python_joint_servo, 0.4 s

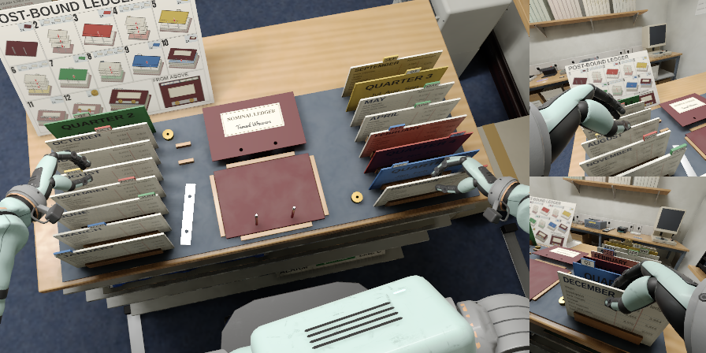R joints -31 53 17 128 93 -49 31, 311 -335 134, 14 61 -78, 99 -9 11, 13, tips 13 26 105, 18 52 105, 3 52 105. L joints 1 71 5 114 100 -55 50, 437 336 234, 13 -61 -78, -99 -8 -11, 13, tips 13 -27 105, 18 -52 105, 4 -52 105. Torso joints 378. Base. Camera 57 90 1132, 32 -8 -95, -21 -98 1
right.servo_j([-0.536, 0.924, 0.297, 2.226, 1.630, -0.863, 0.545])
right.gripper.move(0.013)
right.move_thumb(0.013, 0.026, 0.105)
right.move_index(0.018, 0.052, 0.105)
right.move_middle(0.003, 0.052, 0.105)
left.servo_j([0.018, 1.232, 0.090, 1.998, 1.741, -0.962, 0.864])
left.gripper.move(0.013)
left.move_thumb(0.013, -0.027, 0.105)
left.move_index(0.018, -0.052, 0.105)
left.move_middle(0.004, -0.052, 0.105)
torso.move(0.378)
base.move(0.000, 0.000, 0.000)

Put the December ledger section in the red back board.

right.servo_j([-0.537, 0.922, 0.295, 2.225, 1.629, -0.862, 0.542])
right.gripper.move(0.000)
right.move_thumb(0.015, 0.042, 0.099)
left.servo_j([0.019, 1.233, 0.090, 1.997, 1.742, -0.962, 0.865])
left.move_index(0.018, -0.053, 0.105)
